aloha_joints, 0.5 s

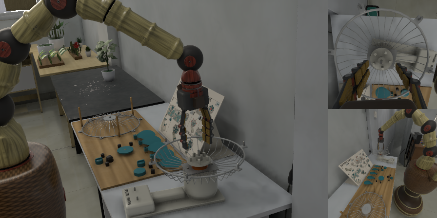R joints 22 27 20 79 1 54 61, 647 -242 940, 1 0 -100, -99 -12 -2, 72. Torso joints 168. Base. Camera 207 -1337 1476, 28 90 -33, 94 -32 -8
[0.380, 0.466, 0.342, 1.371, 0.013, 0.946, 1.064, 0.54, 0.168, 0.000, 0.000, 0.000]

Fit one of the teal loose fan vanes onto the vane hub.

[0.302, 0.336, 0.342, 1.463, 0.029, 0.990, 0.446, 0.44, 0.168, 0.000, 0.000, 0.000]
